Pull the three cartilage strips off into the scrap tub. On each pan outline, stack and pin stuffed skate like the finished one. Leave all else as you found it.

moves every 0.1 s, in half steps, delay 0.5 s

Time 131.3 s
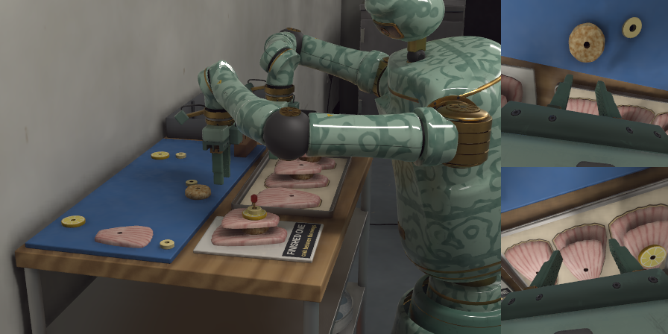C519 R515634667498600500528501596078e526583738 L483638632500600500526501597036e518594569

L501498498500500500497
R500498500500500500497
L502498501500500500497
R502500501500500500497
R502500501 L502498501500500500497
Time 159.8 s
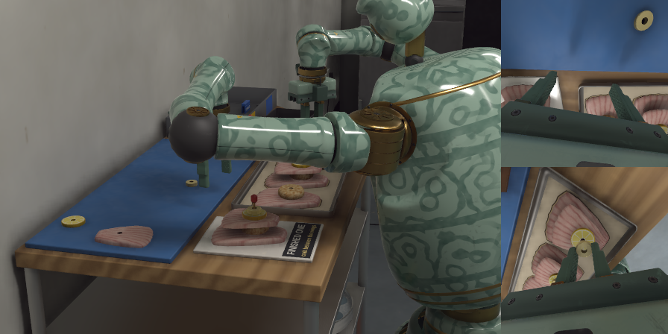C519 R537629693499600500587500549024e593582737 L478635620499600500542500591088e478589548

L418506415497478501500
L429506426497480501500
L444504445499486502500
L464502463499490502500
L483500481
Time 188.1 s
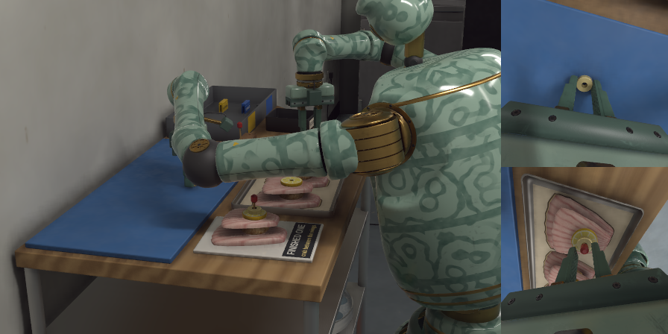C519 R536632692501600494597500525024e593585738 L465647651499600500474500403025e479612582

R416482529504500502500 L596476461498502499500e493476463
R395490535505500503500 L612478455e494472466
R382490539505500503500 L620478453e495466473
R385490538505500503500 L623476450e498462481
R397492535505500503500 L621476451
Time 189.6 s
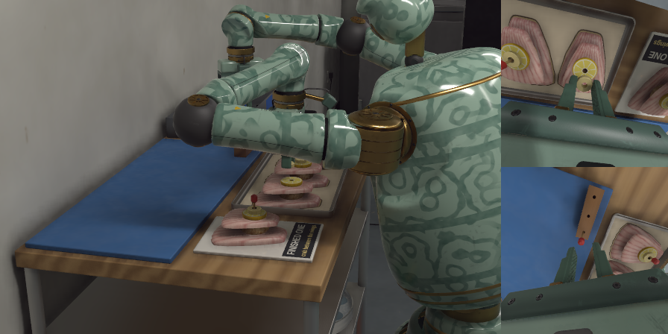C519 R494618707499600499597501525027e565573716 L520629629498600500474500403025e477588573

R497540496502500501500 L500528500500498500500
R497544496 L499532502e498534504
R499536497 L502526501
R500524500 L502518501
R502510501
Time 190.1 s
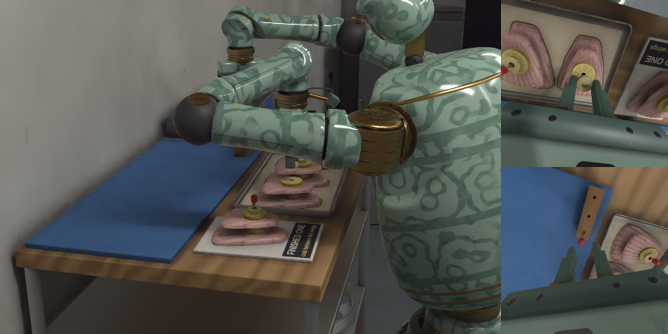C519 R493619707499600500597501525027e565574716 L521630629499600500474500403025e477588573

hold
hold
R501500498500500500496 L501500498500500500510
hold
hold
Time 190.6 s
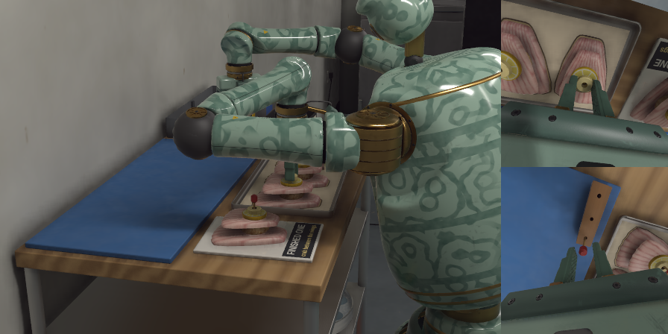C519 R492629707499600501597501525027e564579717 L521637629499600500475500403025e477595574

R502498501500500500496
hold
R500498500500500500496
R501498498
R501498498500500500496
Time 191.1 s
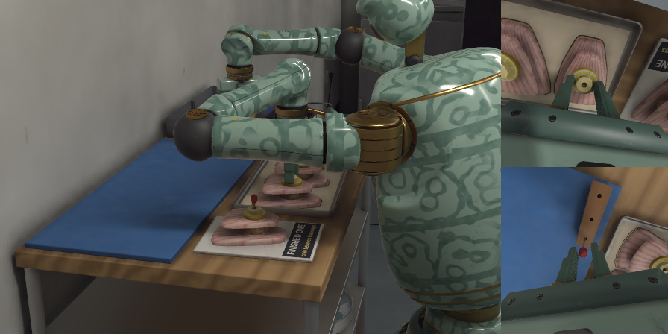C519 R493629707499600501597501525023e564580718 L521637629499600500475500403035e477595574

hold
R500498500500500500497
hold
R503498499500500500497
R503498499500500500497
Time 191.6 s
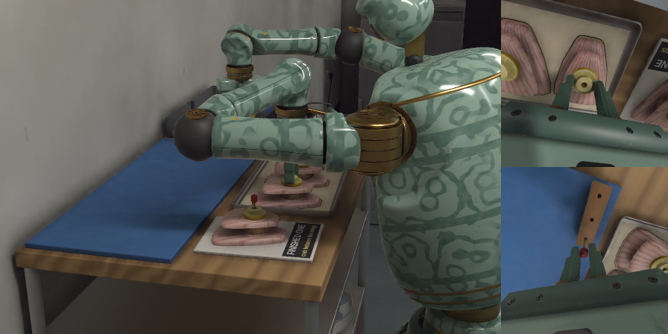C519 R493629707499600501597501525012e564580717 L521637629499600500475500403035e477595574

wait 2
R501482498 L501480498
R501460498 L497464496
R501440498 L484460488
R503432493 L466466477
R509442476 L446480465
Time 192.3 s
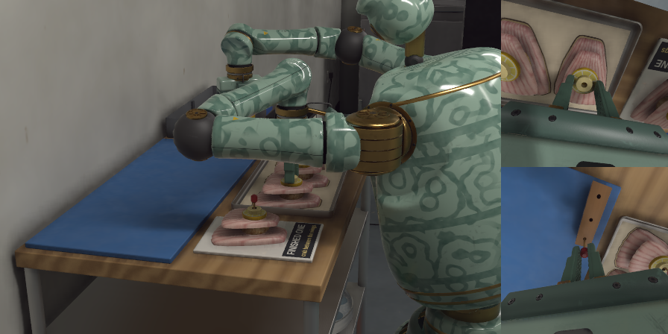C519 R493629707499600500597501525012e564580717 L521637629499600500475500403035e477595574

R519460456 L429494453
R527478433 L414502444
R534490414 L407502440e509532405
R541496400 L412502443e514526418
R546496389 L420502449
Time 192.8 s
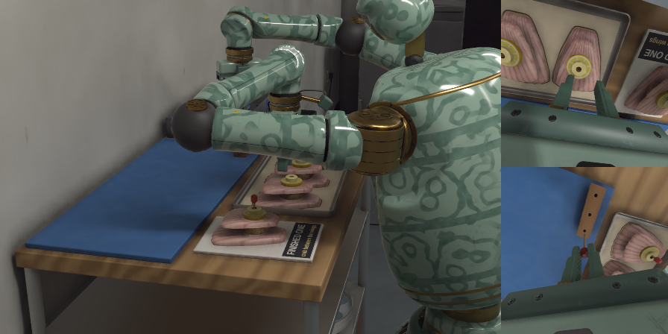C519 R493616705499600500597501525012e564573715 L516629626499600500475500403035e477590569

R547494383e484508486 L441500461
R547494381e477510478 L462500473
R547496381e472506469 L482500487
R547498383e470498460
R545496382e468498452 L500500500
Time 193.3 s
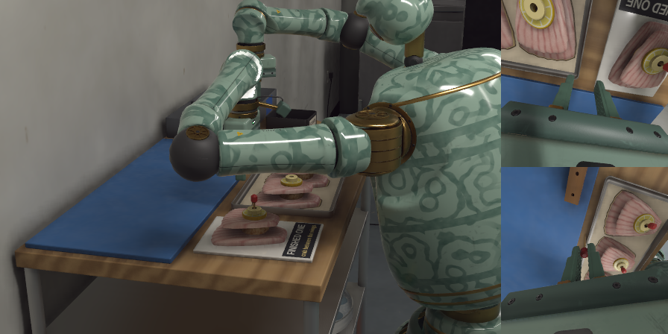C519 R501612684499600501597501525012e566570715 L493630611500600500475500403035e478595545

R544494384
R541498395
R535498408498500499500
R525498432
R519498456
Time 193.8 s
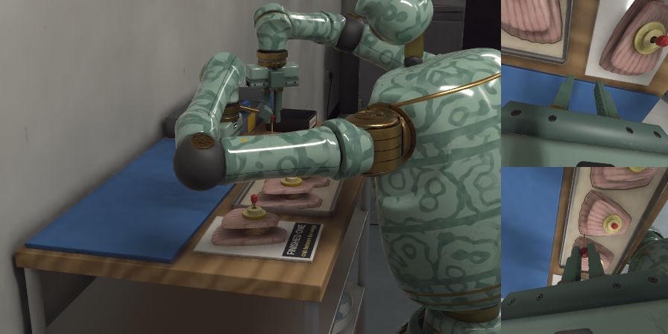C519 R512611653499600501597501525012e560570708 L486630607500600500475500403035e480597538

R510498478
hold
R501498498498500499500
hold
R500502500
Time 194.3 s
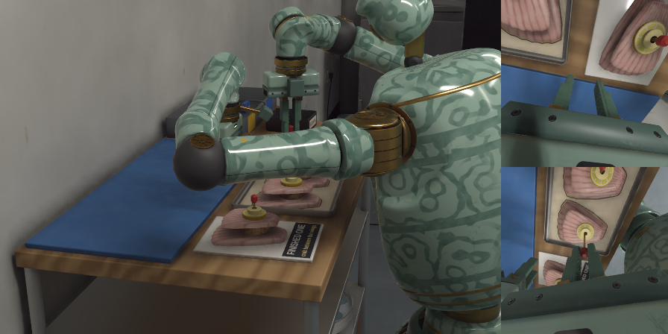C519 R521611630499600500597501525012e552570694 L486630607499600500475500403035e480597538

R499510502497500501500
R498520504
R498530504497500501500
R499536502
R499542502
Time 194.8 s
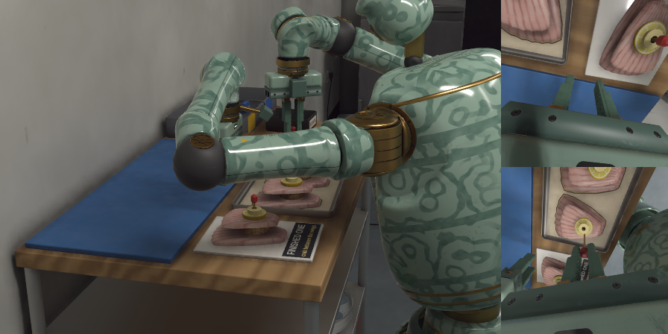C519 R521611628500600499597501525012e552570692 L486630607499600500475500403035e480597538

R500548500
R501548498
R501546498
R503542499
R502534501
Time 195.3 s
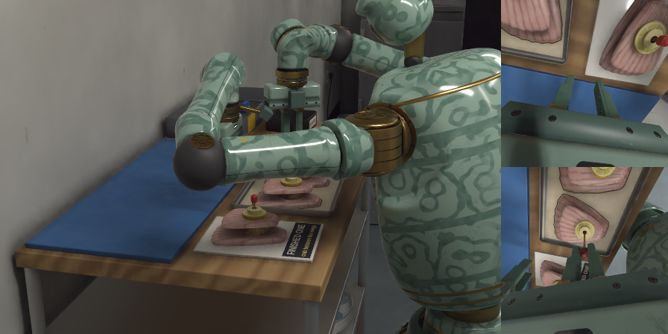C519 R521618629499600498597501525012e551575695 L486630607499600500475500403035e480597538

R502518501
R501504498500500500512
hold
hold
hold
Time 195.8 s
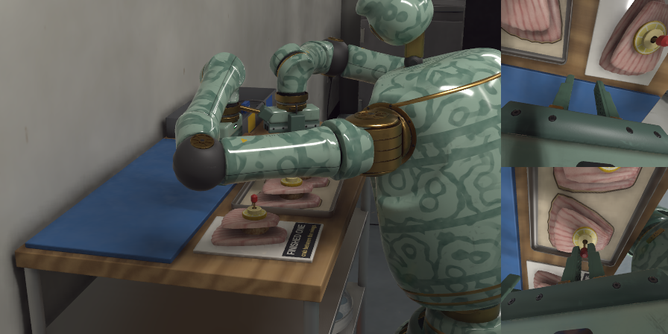C519 R521631629499600498597501525012e549583696 L486630607499600500475500403035e480597538

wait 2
R502482501 L494490488500500500525
R501464503 L483480474
R506444510 L472466456e520472454
R515432520500500500536 L466458442e527464442
R530432540 L457448431e534462438
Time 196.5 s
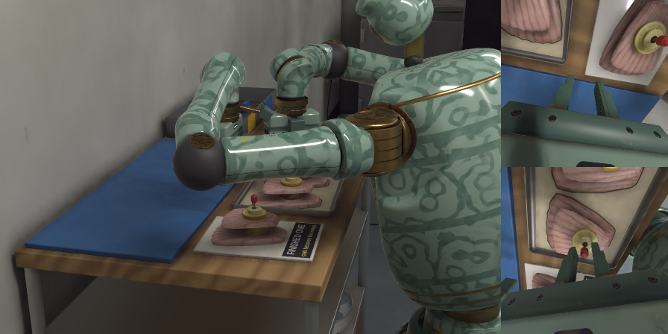C519 R521632629499600498597501525024e549584696 L486630607499600500475500403035e480597538

R540440561 L452446424e537462440
R549440574 L455448430e534464452
R552436578e555474566 L463454438e529472463
R548442571e555476557 L473466454e525476476
R542452562 L480480468e518478484
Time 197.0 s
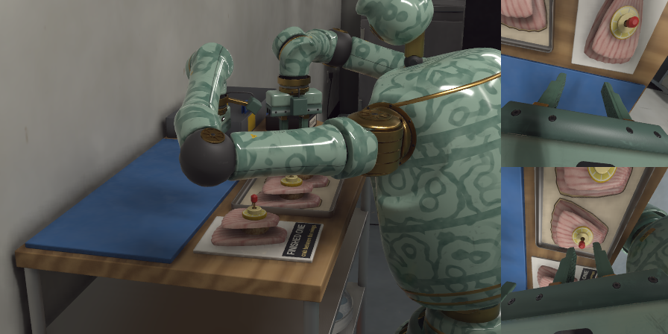C519 R523620632499600497597502525044e551577697 L480622596500600500475500403060e484592530

R531464546 L491490487e510482494
R521474530 L498494495e504494497
R511486514
hold
L500500500
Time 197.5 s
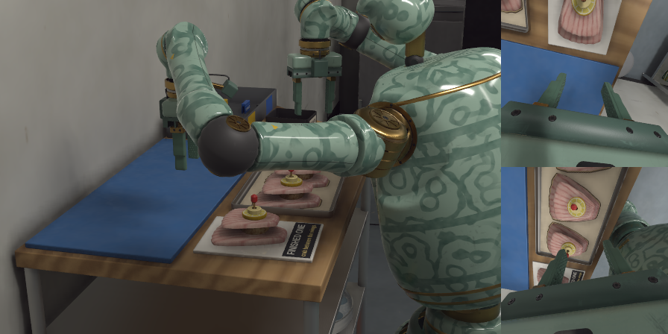C519 R535604650499600497597502525060e564570713 L469611580500600500475500403060e492584518

hold
hold
hold
hold
hold
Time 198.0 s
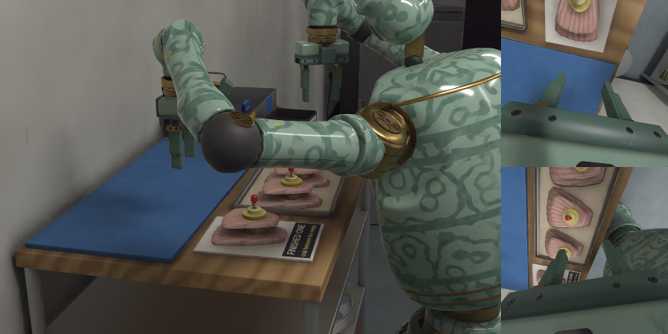C519 R539599656499600497597502525060e571566718 L468610579500600500475500403060e494582517

hold
hold
hold
hold
hold
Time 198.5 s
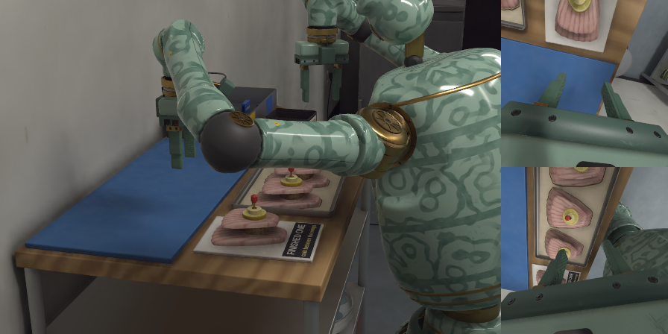C519 R539599656499600497597501525060e571566718 L468610579500600500475500403060e494582517

hold
hold
hold
hold
hold
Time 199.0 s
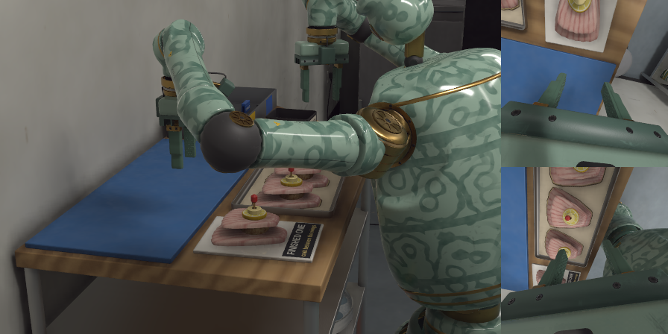C519 R539599656499600497597501525060e571566718 L468610579500600500475500403060e494582517

done
